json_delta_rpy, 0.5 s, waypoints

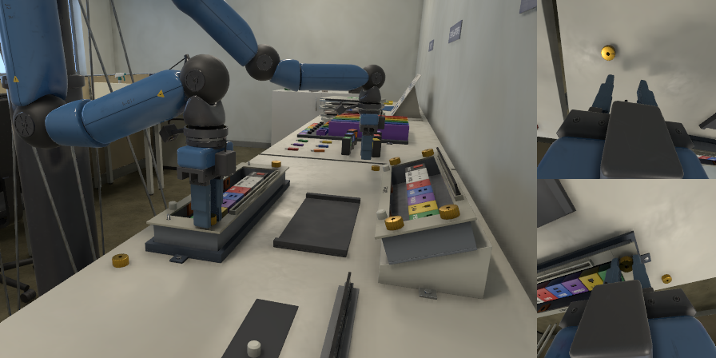R 388 -212 869, 0 0 -100, -14 -99 0, 24. L 607 446 859, 0 0 -100, 11 -99 0, 44. Base. Camera 664 -804 1118, -27 92 -27, 96 28 2

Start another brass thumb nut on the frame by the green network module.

{"right": {"position": {"x": 1.4, "y": -0.5, "z": -0.3}, "rotation": {"roll": 0.2, "pitch": -0.4, "yaw": -65.7}, "grip": 0.20}, "left": {"position": {"x": 0.4, "y": 0.0, "z": -0.3}}}
